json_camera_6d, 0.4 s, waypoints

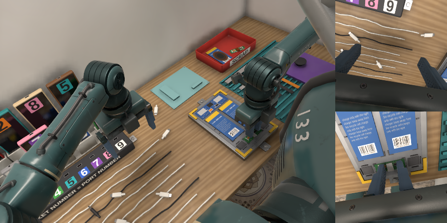R 239 50 726, 16 63 76, 75 -57 32, 22. L -87 67 657, 16 63 76, 76 -57 32, 110. Base. Camera 655, -16 -63 -76
{"right": {"position": [0.239, 0.050, 0.726], "rotation": [-0.638, -0.521, 0.567, 0.753, -0.575, 0.319], "gripper": 0.022}, "left": {"position": [-0.087, 0.067, 0.657], "rotation": [-0.633, -0.523, 0.571, 0.757, -0.572, 0.316], "gripper": 0.110}, "base": [0.000, 0.000, 0.000]}

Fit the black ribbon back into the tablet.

{"right": {"position": [0.320, -0.067, 0.795], "rotation": [-0.637, -0.522, 0.567, 0.754, -0.575, 0.318], "gripper": 0.022}, "left": {"position": [-0.087, 0.067, 0.657], "rotation": [-0.633, -0.523, 0.571, 0.757, -0.572, 0.316], "gripper": 0.110}, "base": [0.000, 0.000, 0.000]}
